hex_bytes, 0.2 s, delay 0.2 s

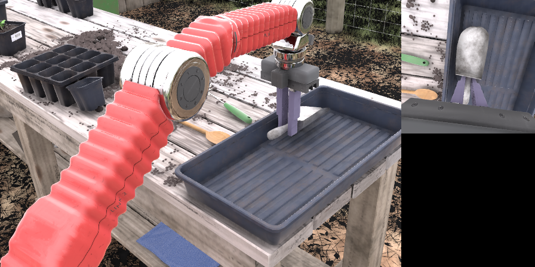R 168 591 999, 0 100 -1, 69 0 -73, 17. Camera 1543, -3 51 86, 100 7 0

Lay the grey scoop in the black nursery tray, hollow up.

8017F784B800800800FFD
